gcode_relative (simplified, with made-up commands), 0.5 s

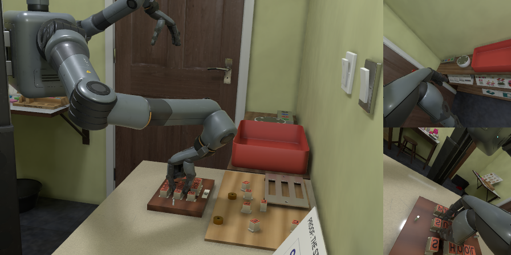R 321 -430 40, -1 2 -100, -45 89 2, 6, tips 17 31 123, 25 61 125, 6 45 63, -14 43 57. L 588 147 414, 0 0 -100, -100 0 0, 96, tips 17 13 122, 29 -106 123, 6 -107 125, -18 -107 121. Camera -250 -1318 506, 54 80 -26, 83 -55 5

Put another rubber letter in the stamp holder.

T1 G91 G1 X0.1 Y0.1 Z0.0 A0.0 B0.0 C0.0 S7.4
T1 M100 (thumb) -3.6 -16.5 4.4
T1 M100 (index) 1.0 16.0 5.7
T2 G91 G1 X0.0 Y0.1 Z0.0
